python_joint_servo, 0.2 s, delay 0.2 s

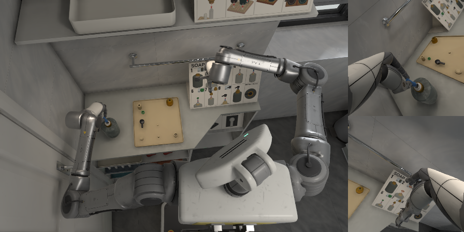R joints 76 35 -65 102 -133 89 -101, 605 8 361, 0 0 -100, 100 0 0, 104, tips 9 -10 133, 25 112 135, 7 113 135, -11 113 131. L joints -12 50 12 113 62 -63 -14, 475 535 203, 4 -1 -100, -94 34 -4, 0, tips 16 -38 134, 18 -59 135, 7 -49 68, -11 -47 60. Torso joints 916. Camera -58 169 1388, 41 0 -91, 0 -100 0
right.servo_j([1.332, 0.609, -1.130, 1.780, -2.313, 1.553, -1.768])
right.gripper.move(0.104)
right.move_thumb(0.009, -0.010, 0.133)
right.move_index(0.025, 0.112, 0.135)
right.move_middle(0.007, 0.113, 0.135)
right.move_ring(-0.011, 0.113, 0.131)
left.servo_j([-0.213, 0.880, 0.206, 1.969, 1.080, -1.101, -0.248])
left.gripper.move(0.000)
left.move_thumb(0.016, -0.038, 0.134)
left.move_index(0.018, -0.059, 0.135)
left.move_middle(0.007, -0.049, 0.068)
left.move_ring(-0.011, -0.047, 0.060)
torso.move(0.916)

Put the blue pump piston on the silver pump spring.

left.servo_j([-0.212, 0.874, 0.199, 1.963, 1.074, -1.095, -0.253])
left.move_thumb(0.016, -0.049, 0.131)
left.move_index(0.019, -0.050, 0.132)
left.move_middle(0.007, -0.049, 0.067)
